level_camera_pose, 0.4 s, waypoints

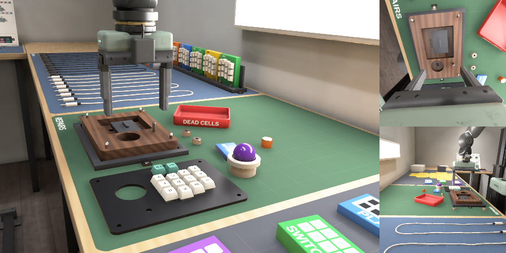R -84 157 542, 0 100 -1, 89 0 45, 87. Base. Camera 235, 1 34 94, 100 -3 0
R479539385500600499589500545087 B500500500

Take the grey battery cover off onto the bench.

R472538397500600500589500545087
